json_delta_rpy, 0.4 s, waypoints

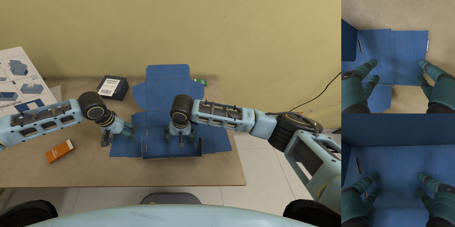R 388 -35 16, 0 0 -100, -3 100 0, 78, tips 19 -47 131, 19 47 131, -19 47 130, -19 -47 131. L 383 206 38, 0 -14 -99, -1 99 -14, 78, tips 19 47 131, 19 -48 131, -19 -47 131, -19 47 131. Base. Head 0 56. Camera 122 2 600, 56 0 -83, 0 -100 0

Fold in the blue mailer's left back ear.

{"right": {"position": {"x": -1.2, "y": -1.8, "z": -10.0}, "rotation": {"roll": 0.1, "pitch": 0.0, "yaw": 0.0}, "thumb": {"thumb_x": 0.0, "thumb_y": -1.3, "thumb_z": 0.1}, "index": {"index_x": 0.0, "index_y": -0.4, "index_z": 1.1}, "middle": {"middle_x": 0.0, "middle_y": 0.0, "middle_z": 1.0}, "ring": {"ring_x": 0.0, "ring_y": -2.4, "ring_z": 0.1}}, "left": {"position": {"x": 92.9, "y": 44.7, "z": 2.5}, "rotation": {"roll": 0.2, "pitch": 0.1, "yaw": -3.7}, "index": {"index_x": 0.0, "index_y": 0.7, "index_z": 0.0}, "middle": {"middle_x": 0.0, "middle_y": 0.0, "middle_z": -0.4}, "ring": {"ring_x": 0.0, "ring_y": 0.2, "ring_z": -0.3}}}
